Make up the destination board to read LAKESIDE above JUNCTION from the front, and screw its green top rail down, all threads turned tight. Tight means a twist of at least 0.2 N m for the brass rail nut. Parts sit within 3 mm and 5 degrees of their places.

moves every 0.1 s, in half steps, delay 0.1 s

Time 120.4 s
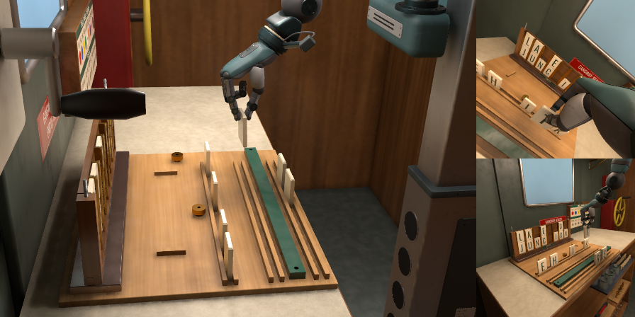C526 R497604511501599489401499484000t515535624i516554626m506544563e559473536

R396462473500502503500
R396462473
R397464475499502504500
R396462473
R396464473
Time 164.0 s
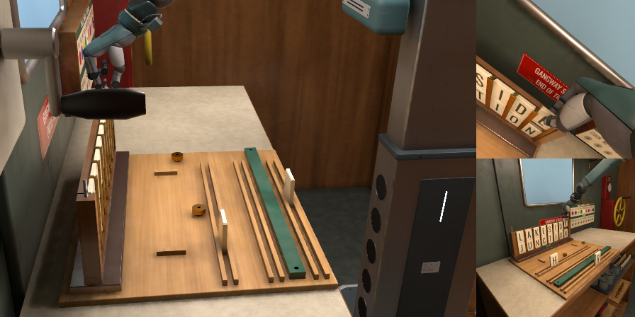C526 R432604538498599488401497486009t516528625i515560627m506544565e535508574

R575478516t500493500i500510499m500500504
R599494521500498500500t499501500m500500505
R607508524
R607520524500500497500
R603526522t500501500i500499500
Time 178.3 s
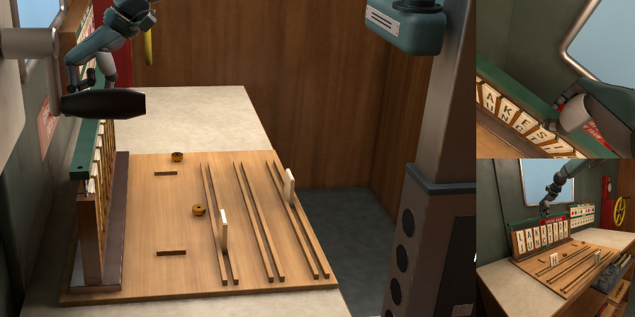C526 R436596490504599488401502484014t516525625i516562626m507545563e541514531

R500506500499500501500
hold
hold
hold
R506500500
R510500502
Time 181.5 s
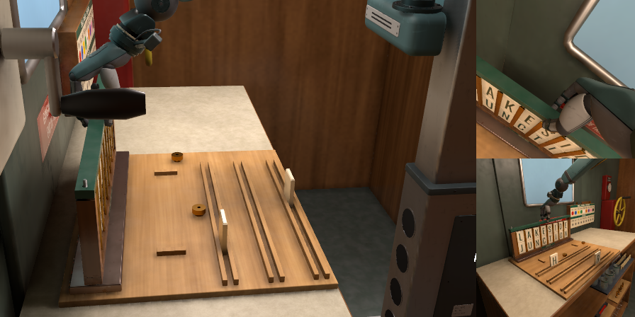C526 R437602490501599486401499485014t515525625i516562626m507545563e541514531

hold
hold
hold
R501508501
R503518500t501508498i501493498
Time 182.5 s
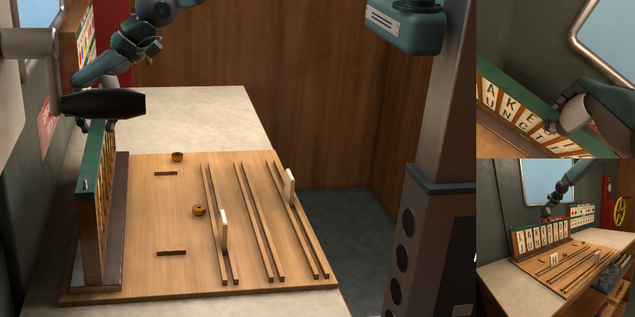C526 R437605490501599486401499485017t515523625i516565626m507545563e540516531

Rt500496500i500510500m500498507
Rt500499500i500506500m499499509
R501496501t500504500i500499500
R501476501m500501504
R503454503m500500502
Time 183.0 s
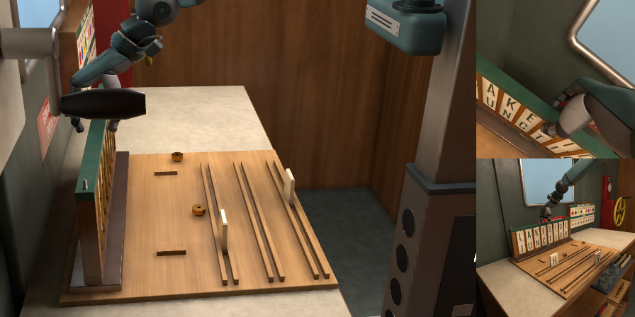C526 R438604490501599486401499485024t515519625i516574626m506543572e541515531

R511444520500504500500
R524450541500506500500m500500501
R535466567500508500500
R542484580500510500500
R546498587501512499500
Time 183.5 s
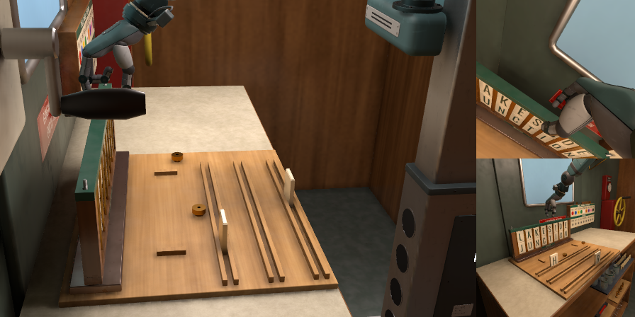C526 R443594499500599486401498490023t515520624i516573626m506543574e544500534

R544504585501510499500
R539510574507502501500
R533516560513490504500
R525518546520480506500
R521518536525474509500
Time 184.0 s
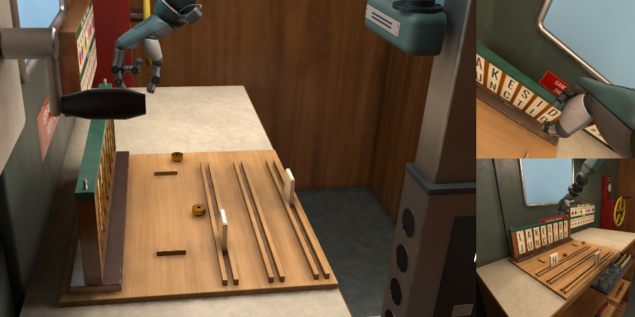C526 R453596518497600492401496490023t515520624i516573626m506543574e547487542

R518518530525472512500
R520520528525472512500
R520524528525472512500
R520526528525474512500
R521528530525474512500
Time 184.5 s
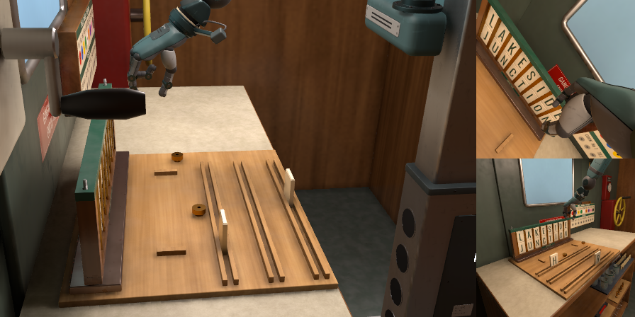C526 R457601526487598512407492464023t515520624i516573626m506543574e548486544

R521528530524476513500
R519528531524478513500
R521528533524478513500
R521528533524480513500
R521528530524480513500
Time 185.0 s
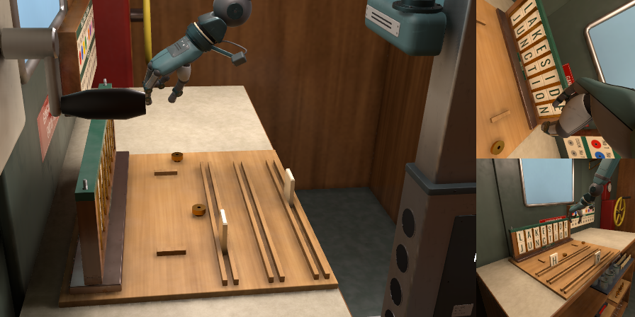C526 R462609536470591530419492443023t515520624i516573626m506543574e546488547

R520528528524480513500
R520528528524482513500
R517528526524482513500
R515528524524482513500
R514530520523484512500
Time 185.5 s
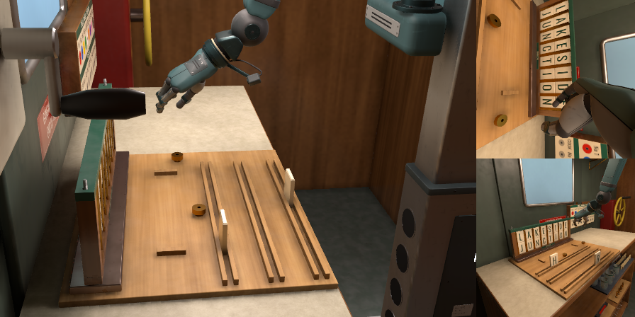C526 R466615542455580541429496430023t515520624i516573626m506543574e544491548

R514538520520488512500
R511558520
R511578520
R507574513500502500500
R503554506
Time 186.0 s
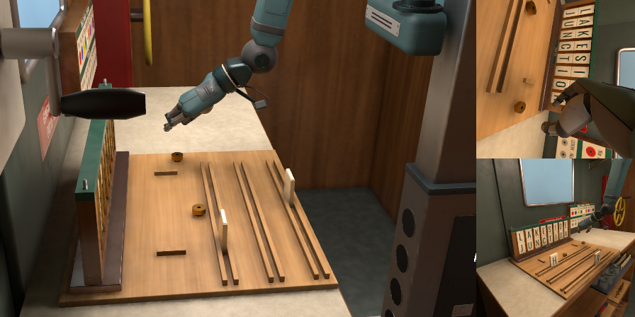C526 R468629547448572546434500425023t515520624i516573626m506543574e540502549

R501530501500500500500
R500514500
R500504500
R501502499
hold
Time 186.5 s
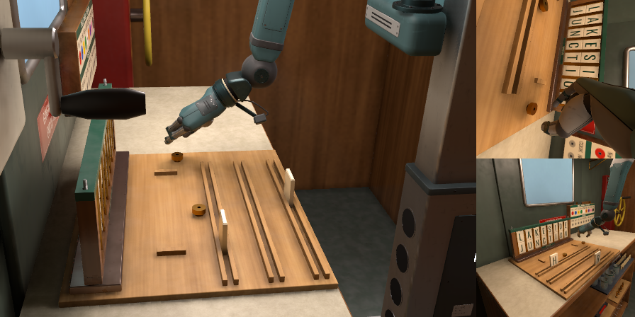C526 R468635548448572546434500425023t515520624i516573626m506543574e538510549

hold
R500500500
hold
R500504500
R500522500
R497542500t500505500i500495500
R497552500
R499550499i500494500
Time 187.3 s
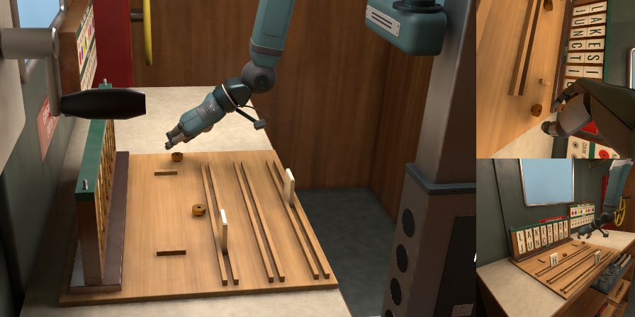C526 R468641548448572546434500425019t515523624i516571626m506543574e536517549

R501530499t500504500i500494500
R501512499t500504500i500494500
Rt500504500i500494500
Rt500502499i500497499
Rt500506499i500494498m500500498
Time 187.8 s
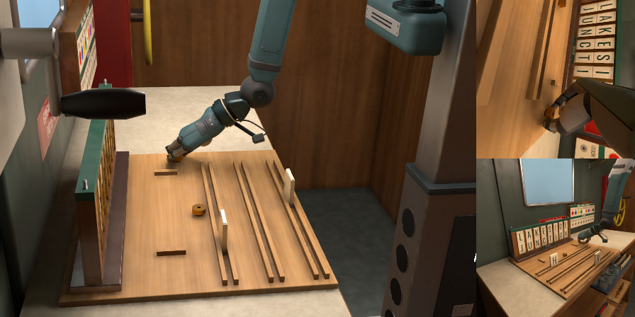C526 R468646547448572546434500425013t515526625i516565626m506543574e536521549

Rt501509498i501491497m500500497
R500496500
R500476500t501510498i501490498m500500497
R500452500m500500497
R499426501m500500497
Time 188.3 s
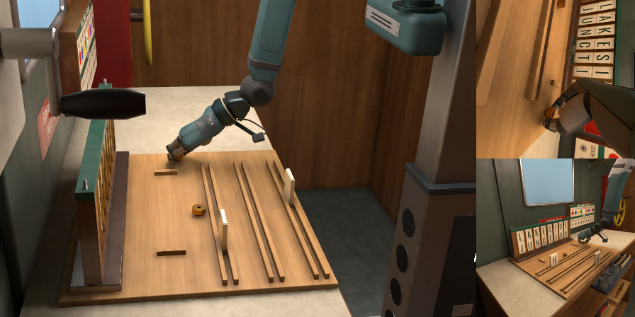C526 R468645547448572546434500425011t515527624i515563625m506544571e536519549

R497408500m500500497
R487398501
R479398501m500500497
R465402504
R453406504m500500497
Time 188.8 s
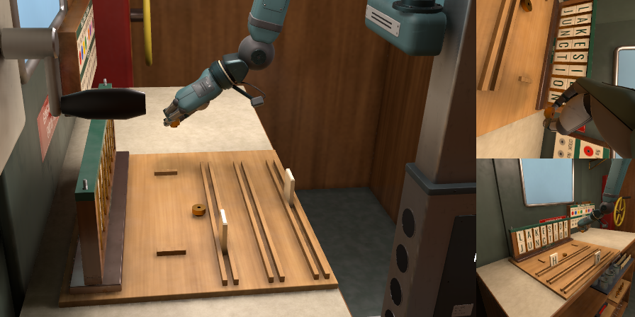C526 R466622547448572546434500425011t515527625i515563626m507544567e541499550

R442412504500502500500
R435418502
R431424501m500501498
R424430499
R415450496
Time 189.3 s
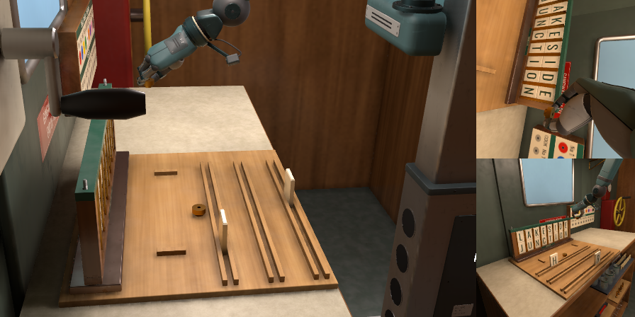C526 R449598548449572547433500426011t515527625i515563626m507544563e546487551

R411474492
R424494491
R446502491
R473510493
R492512497
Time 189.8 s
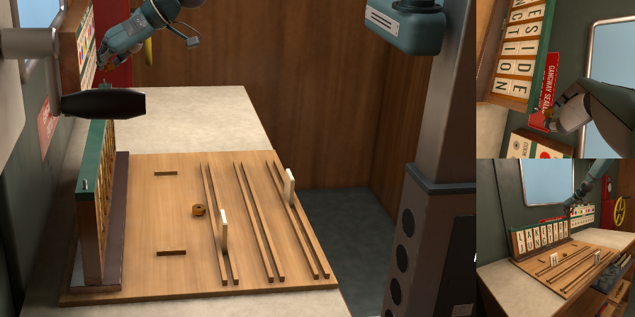C526 R431594546449572547433501426012t515527625i515563626m507545562e542495551

R499512499
R501508499
R501504499
hold
hold
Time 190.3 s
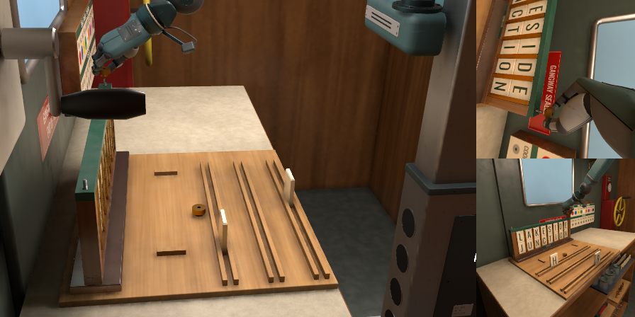C526 R430596546448572547433500426012t515527625i515563626m507545562e541498551

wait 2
R500504503497502500500t500510497i502491497
R500508503494506497500
R500510503494504497500
R500508500
R500508500
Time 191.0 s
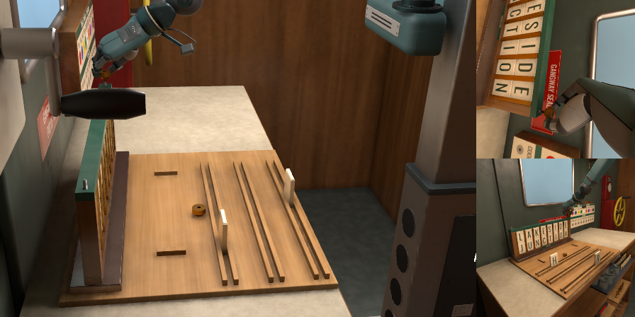C526 R430598546451574546431499428011t515528624i516563626m507545562e540500551

R500506500
R500504500
R501502499
hold
R503500500
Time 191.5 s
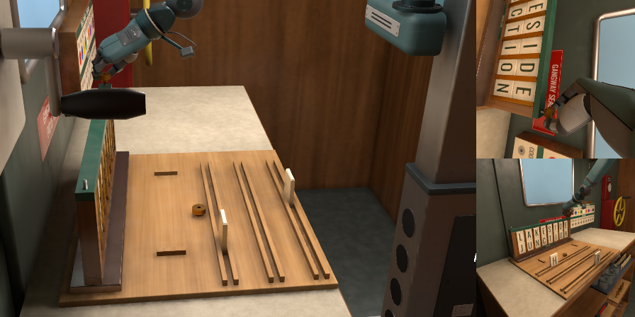C526 R430599546450574546431499428011t515528624i516563625m507545562e540500551

hold
hold
R500502500t501511498i501489497
R500506500t502515496i502485495m500500501
R500508500t502516496
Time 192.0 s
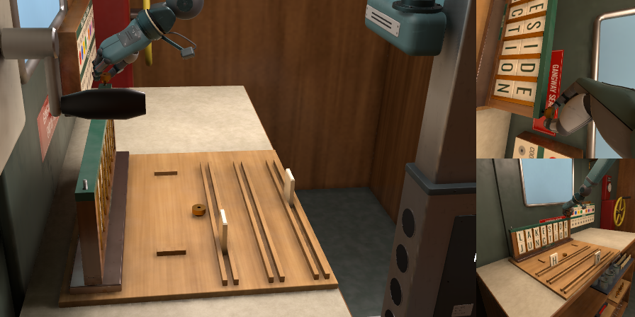C526 R430600546450574546431499428011t515528624i516563625m507545562e540501551

R500506500497504497500i502484495
R494500503478520480500
R491494503457542461500
R490494507445558458500t502514496i502488496m500500499
R491494508445564467500t503516496i502486496
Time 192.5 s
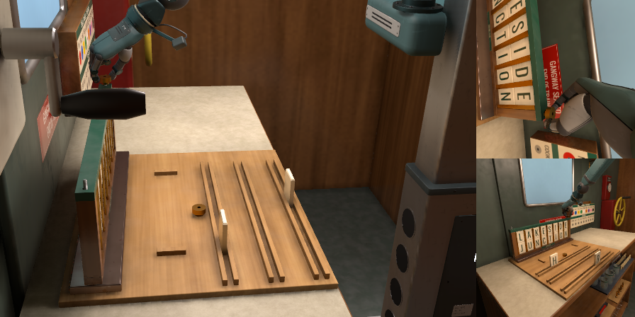C526 R429601547473589537418499442011t514527624i515562625m507545563e539503552

R494496508444568477500t504517495
R497498508445572484500t504512497i502490497
R499498507445574492500t504514497i502489497
R501500507446574499500t504515496i502487496
R504500507446572508500t505517495i502486495
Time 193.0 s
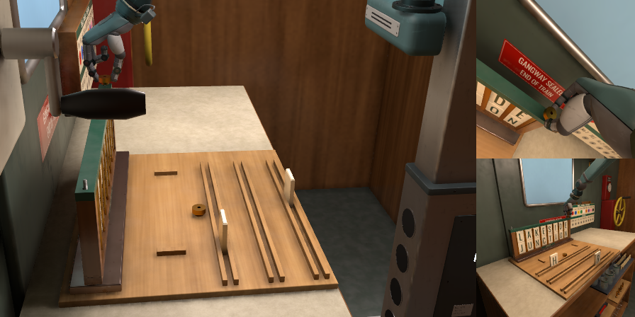C526 R429601548500600496400500502011t512527624i516562625m507545562e537509555

R506502509445572515500
R507504507442568523500
R510506504440562533500t507516496
R510508502440556542500
R508508500442546546500
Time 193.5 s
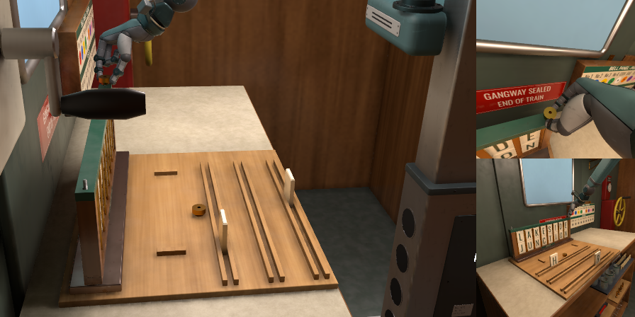C526 R430601548468584456419499558010t512528624i515562625m507545562e539502557

R506506500461528532500
R500502497484510515500
hold
hold
R487494493533478476500t506512497i502489497
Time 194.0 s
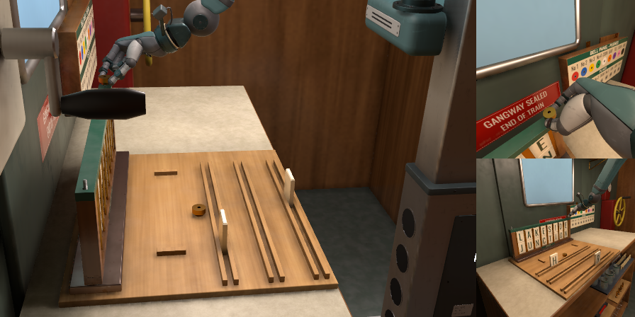C526 R431601548446565446430501571010t513529624i515563625m507545562e539503558

R482490490563452453500t502504499i501496499
R482488487578430451500t499499500i500501500
R483492486577420461500t499497500i500504500
R490496484575412477500t500496500i500505500
R497496486572408488500t502495500i500507500m500499505
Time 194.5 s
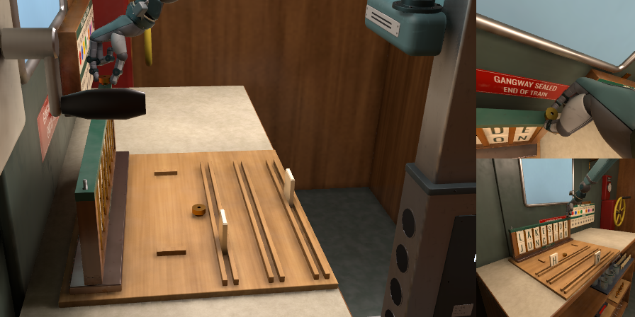C526 R429601547495598483402499520016t512524624i515566625m507545562e538507556

R502496487571406501500m500500507
R504500487571408512500t502506500i500495500m499499511
R507502487570410526500t501506500i500495500
R511506489572416536500t501506500i500495500
R514508492573426552500t501500500i500495500
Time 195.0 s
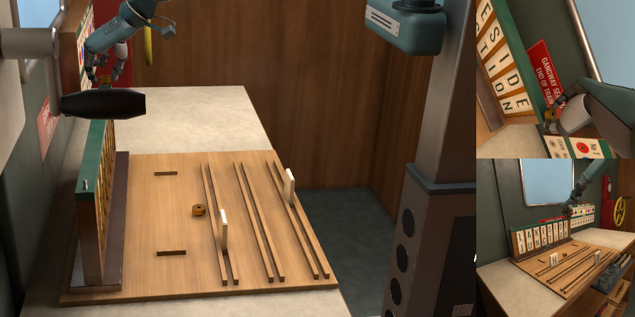C526 R430601546472589537418498442014t515526624i515566625m506543573e539504552

R514510494563444556500t500499500i500495500
R504502499514486514500i500494500
R493494504464532466500t500505499i500496499
R484488510434562447500t501511498i502490497m500500498
R489492511428578453500t501517496i502486495m500500497
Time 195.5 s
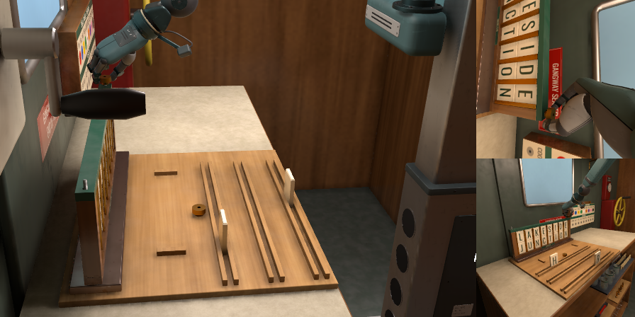C526 R429601546471588537419498442011t515526624i515562626m506543574e539504552

R491494511428586467500i503485495
R496496513429590479500t502517495i502484494m500500497
R501498513431592492500m500500497
R504500513431592504500m500500497
R508502511428590518500t504516496i503484495m500500497
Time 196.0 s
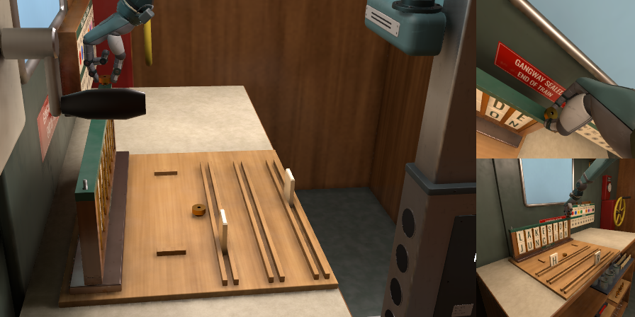C526 R429601547496599485402499518010t514528624i515562625m506544569e538507556

R510504510425586529500
R513508507423576544500m500500497
R513510504433558549500t503512497i501488496
R503502500483514514500t501504499i500496499m500500501
R490494496538468471500t500499500i500501500
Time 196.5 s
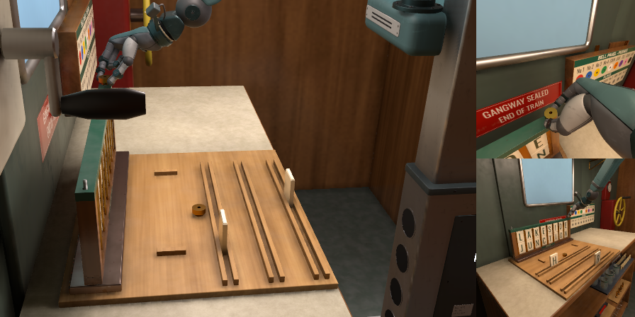C526 R430601548452571449426499568010t514528624i515562626m506544566e539502557

R486490491571436455500t499497500i500503500
R490492490577420461500t500496500i500505500
R493494490575412474500t501494500i500509500m500500502
R496496487571408487500t502494500m500500502
R500498486571408501500t501499500i499504500m500500502
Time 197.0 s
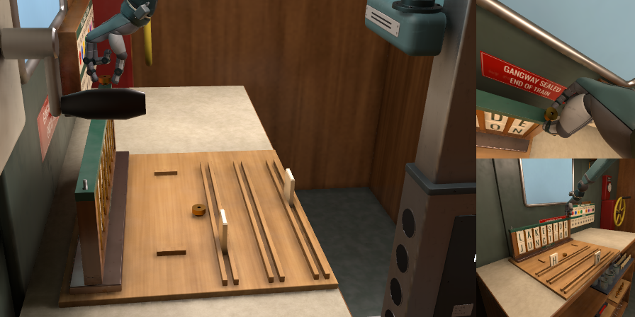C526 R429601547498599490401499511020t514521624i516570626m506544568e538507556

R506500486569408513500t501507500i500494499m500500505
R510502487570412526500t500507500m500500505
R511504489572416536500t500506500i500494500
R514508492573426552500t500499500i500496500
R514508494563444556500t500499500i500496500
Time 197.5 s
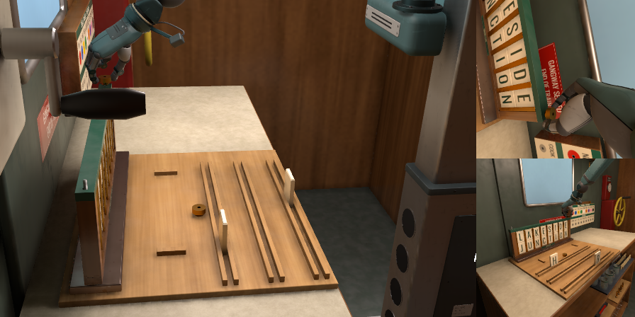C526 R430601546466585540422499437014t515526624i515566625m506543574e539504552

R504502499514486514500i500495500
R491494506464532466500t500504499i500497499
R484488510434562447500t501510498i501492497m500500498
R489492511428578453500t501515496i502487495m500500497
R491494511428586467500t502513497i502488496
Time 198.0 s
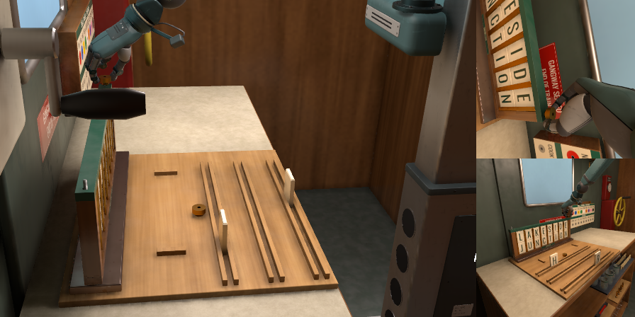C526 R429601547483594529411498454011t514527624i516563625m506544573e538506553

R497496511429590479500t502510498i501490497m500500497
R501498510431592492500t503512497i502489497m500500497
R504500510429592505500t504513497i502487496m500500497
R507502510428590518500t505514497m500500497
R511504509425584529500m500500497
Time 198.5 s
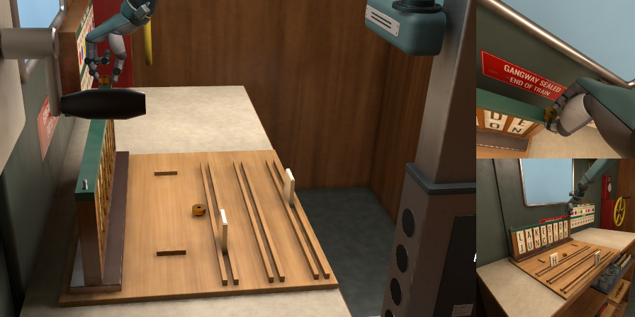C526 R430601548489596473406499534011t512527624i516562625m506544568e538505556

R514508506423574544500m500500497
R513510504426562553500
R510506502452536539500t506514496m500500497
R501502499480514520500
hold
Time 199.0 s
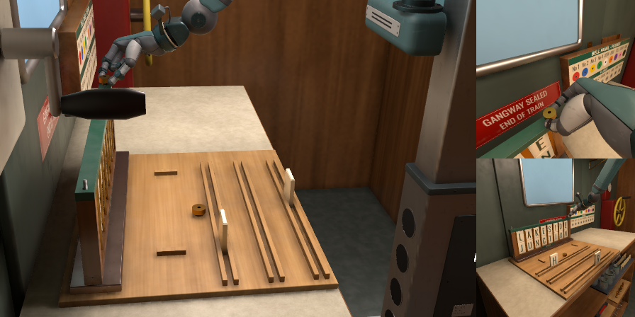C526 R431602548446565446430501571010t513528624i515562625m506544564e539504558

Rt506514497m500501499
R496496496506496497500t505510498i502490497
R490492493533478476500t502503499i501497499
R485490490560452455500t500499500i500501500m500499501
R485488487575432451500t500497500i500503500
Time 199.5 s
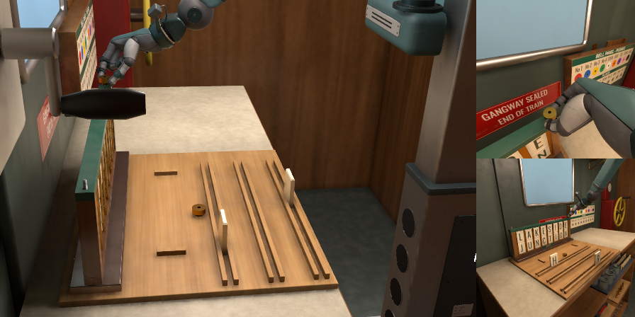C526 R430601548465582454420499560013t513526624i516563625m506545563e539502557

R487492487577420461500t500496500i500505500
R493494487575412474500i500504500
R499496487572408488500
R503496486571406501500t501500500i500503500m500500504
R506500486571408512500t502505501i499497501m500500510
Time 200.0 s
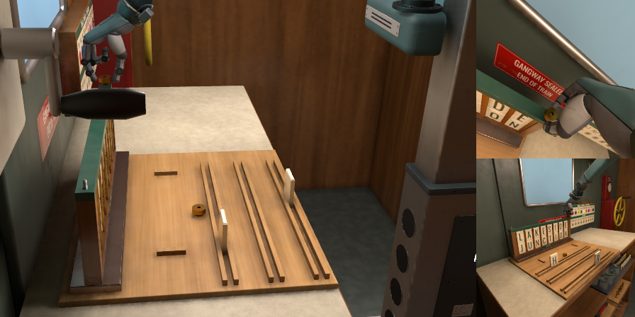C526 R429601547499600501400499494018t513522624i516568625m506544564e538508555

R507502487569412525500
R511506489570418537500t502505500i500496500
R514510492573426552500t501506500i501493500
R514510494565444554500t501501500i501493500
R503502500517486514500t500501500i500498500
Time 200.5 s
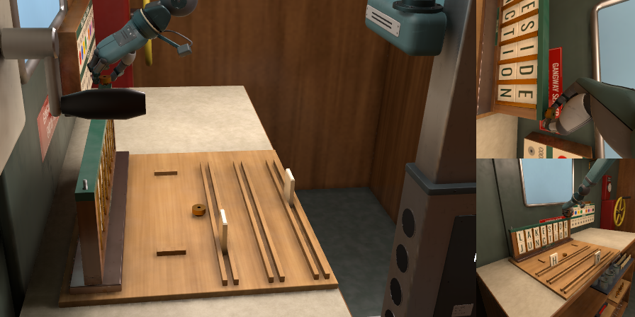C526 R430601546447571547433499426012t516526625i515564626m507544574e540502551

R490494504464532466500t500507498i501493497m500500499
R486490508434564447500t500514496i502488495m500500497
R489492508428578453500t501518495i503485495
R493492510428586467500i502486495m500500497
R497494511429590479500i502485495m500500497
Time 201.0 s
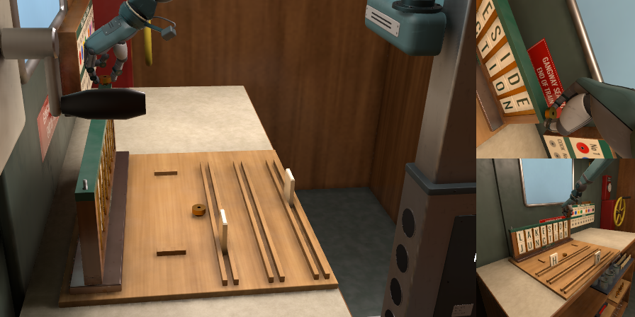C526 R429601547489596524408499462010t514527624i516562625m507544571e538506553

R500498511431592492500m500500497
R504500513429592505500t504516495m500500497
R507502513428590518500
R510504510426584530500t505516495m500500497
R513508507423574544500
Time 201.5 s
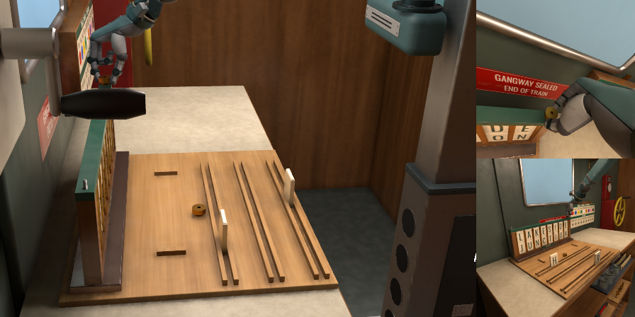C526 R430601548484593468409499541010t513528624i516562625m507544567e538505556

R513508507432558550500t504512497i501489497
R504502501483514514500t501504499i500496499m500500501
R492494497538468471500t499499500i500501500m500500502
R486490491570436454500t499497500i501503500
R489492489577420461500t499495500i500505500
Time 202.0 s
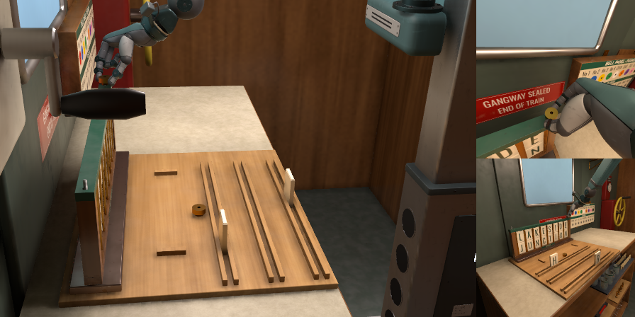C526 R430601548471586458416499555013t513526624i515564625m507544567e539502557

R493494490574412475500t501495500i500508500m500500502
R497496489571410487500t502495500
R502498487571408501500t502499500i500503500m500500502
R506500486571406512500t501506500i499495500m499500506
R510502487572410525500t501506500i500495500
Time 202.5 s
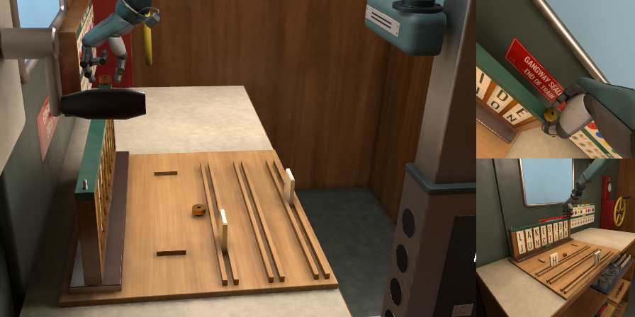C526 R429601547493598519405499470020t515522624i515570625m507544570e538508553

R511504489570418537500t500505500i500495500
R514508492572428553500t500504500i500494500m500500501
R514510494563444556500t500499500i500495500
R504504499515486513500i500494500
R490494504465532464500t500503500i500496499
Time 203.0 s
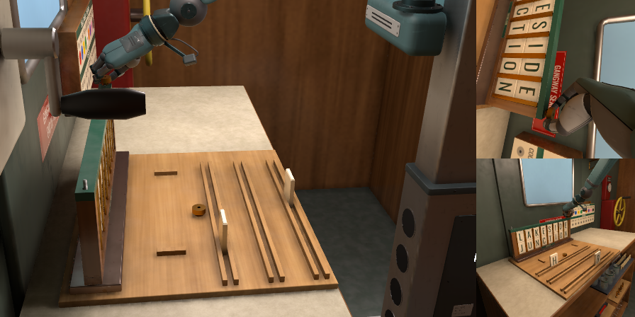C526 R430602546444568547434499424013t515526624i515564626m506544574e540502551

R484488510434562447500t501510498i502490497m500500498
R490492510428578453500t501516496i502486495m500500497
R494494511428586467500t502513497i502488496m500500497
R497496511429590479500t502511497i501489496m500500497
R500496511431592492500t503512497i502488496m500500497
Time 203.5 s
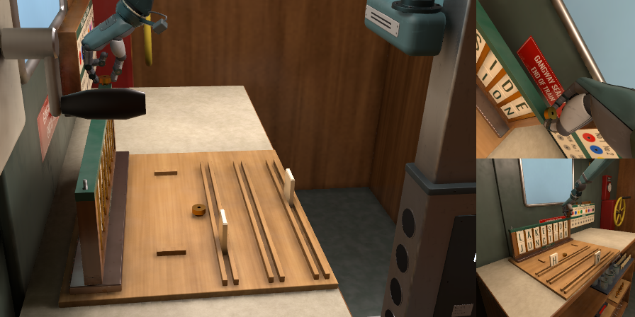C526 R429601547495599514403499477011t513527624i515562625m506544571e538508553

R506498511429592505500t504513496i502487495m500500497
R508500511428590518500t505514496i502486495m500500497
R511504509426584530500m500500497
R513506504423576544500m500500497
R513508504426562553500
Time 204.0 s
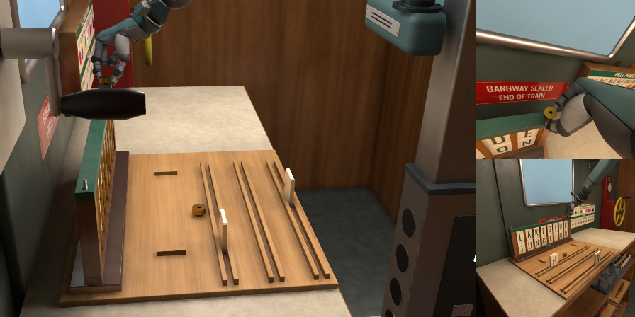C526 R430601548467583455419499559010t512528623i515562625m506544566e539502557

R510506502452536539500t507514497m500500497
R501502499480514520500
hold
hold
hold
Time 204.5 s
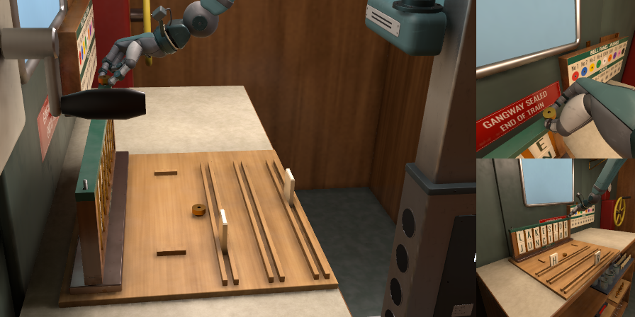C526 R431602548446564446430501571010t513528624i515562625m506544563e539504558

R492492491533476476500t505511498i502490497m500501499
R485488490563450453500t502504499i501497499m500501500
R485486487577430450500t499499500i500501500m500500501
R486490486577420461500t499497500i500503500m500499501
R490494484575412477500t500495500i500504500
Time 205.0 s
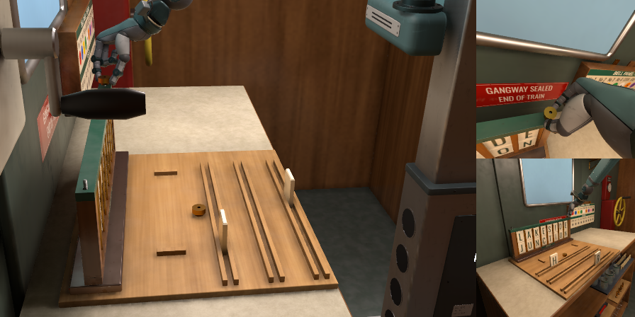C526 R430601548483593467410499543013t513526624i515564625m506545564e539503557

R497496486572408488500t501495500i500507500m500499504
R503498486571406501500m500499505
R506500486571406512500t502506500i500497500m500500510
R507502487572410525500t501506500i500496500
R511504489572418536500
